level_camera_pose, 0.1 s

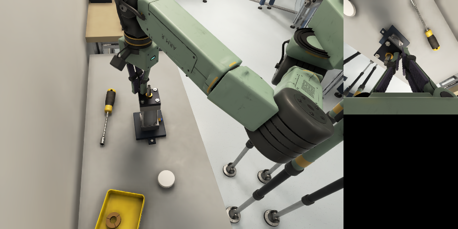R -55 417 430, 0 100 0, -82 0 57, 6. Base. Camera 584, 6 78 62, 100 -8 0
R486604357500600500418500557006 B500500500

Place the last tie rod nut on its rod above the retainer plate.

R486604357500600500457500590004
